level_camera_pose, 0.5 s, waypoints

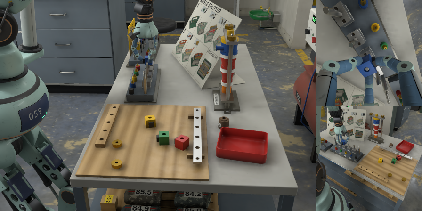R -60 523 1354, 0 100 0, -46 0 89, 32, tips 0 -24 146, 20 11 145, -22 12 146. Base. Camera 634, -1 48 88, 100 3 0
R485631589500600500454500589032t500500500i500500500m500500500 B500500500

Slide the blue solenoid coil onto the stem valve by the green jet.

R485635589500600500454500589017t500506498i495496498m507495497
